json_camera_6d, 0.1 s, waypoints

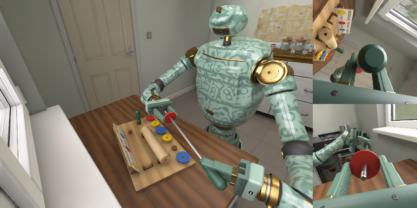R 50 51 579, 41 41 -81, -91 16 -38, 50. L 140 171 410, -85 -18 50, -23 -73 -65, 25. Base. Camera 520, -5 -88 -48
{"right": {"position": [0.050, 0.051, 0.579], "rotation": [0.023, -0.896, -0.443, -0.912, 0.163, -0.376], "gripper": 0.050}, "left": {"position": [0.140, 0.171, 0.410], "rotation": [-0.479, 0.663, -0.575, -0.232, -0.728, -0.646], "gripper": 0.025}, "base": [0.000, 0.000, 0.000]}

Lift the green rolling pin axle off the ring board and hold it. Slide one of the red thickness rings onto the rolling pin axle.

{"right": {"position": [0.050, 0.050, 0.581], "rotation": [0.023, -0.896, -0.443, -0.913, 0.162, -0.375], "gripper": 0.040}, "left": {"position": [0.140, 0.172, 0.410], "rotation": [-0.478, 0.663, -0.576, -0.231, -0.728, -0.645], "gripper": 0.001}, "base": [0.000, 0.001, -0.001]}
